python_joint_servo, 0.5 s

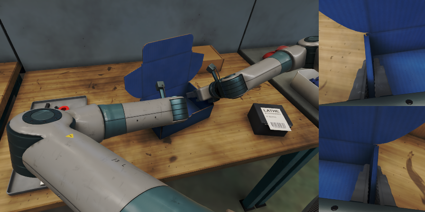R joints 78 39 -101 121 25 -81 -84, 665 -166 31, 73 -3 -69, -5 -100 0, 11. L joints 84 27 -108 115 30 -78 -79, 667 73 24, 70 -3 -72, -4 -100 1, 10. Torso joints 628. Base. Camera 180 366 612, 58 -43 -69, -55 -83 5
right.servo_j([1.357, 0.674, -1.761, 2.107, 0.430, -1.409, -1.462])
right.gripper.move(0.011)
left.servo_j([1.467, 0.463, -1.890, 2.011, 0.525, -1.356, -1.372])
left.gripper.move(0.010)
torso.move(0.628)
base.move(0.000, 0.000, 0.000)

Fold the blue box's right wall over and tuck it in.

right.servo_j([1.341, 0.664, -1.769, 2.091, 0.416, -1.406, -1.452])
right.gripper.move(0.009)
left.servo_j([1.450, 0.461, -1.904, 2.017, 0.456, -1.368, -1.348])
left.gripper.move(0.009)
torso.move(0.626)
